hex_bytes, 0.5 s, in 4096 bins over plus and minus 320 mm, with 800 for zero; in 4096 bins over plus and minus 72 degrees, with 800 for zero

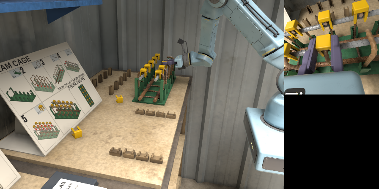R 122 313 1161, -95 20 25, 26 5 96, 25. Base. Camera 468, 0 39 92, 100 0 0

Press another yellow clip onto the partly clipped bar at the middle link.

80D7FE7FB7FD7FB7EE720800800800
